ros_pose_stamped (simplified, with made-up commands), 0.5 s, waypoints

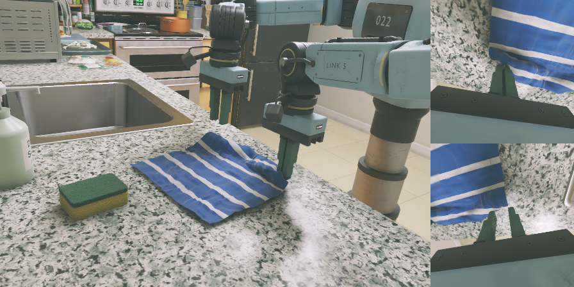R 449 -54 990, 0 0 -100, 41 -91 0, 24. L 363 133 946, 0 0 -100, 41 -91 0, 3. Camera 684 697 1255, -27 -88 -39, -96 26 8
right_pose: {position: {x: 0.4495, y: -0.0541, z: 0.9899}, orientation: {x: -0.978, y: -0.207, z: -0.002, w: 0.001}}
right_gripper: {position: 0.0242}
left_pose: {position: {x: 0.3630, y: 0.1335, z: 0.9461}, orientation: {x: -0.978, y: -0.208, z: -0.003, w: 0.001}}
left_gripper: {position: 0.0027}

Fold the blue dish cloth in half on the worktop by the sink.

right_pose: {position: {x: 0.4801, y: -0.0480, z: 1.0167}, orientation: {x: -0.978, y: -0.207, z: -0.002, w: -0.001}}
left_pose: {position: {x: 0.3565, y: 0.1458, z: 0.9288}, orientation: {x: -0.978, y: -0.208, z: 0.000, w: 0.000}}
left_gripper: {position: 0.0061}
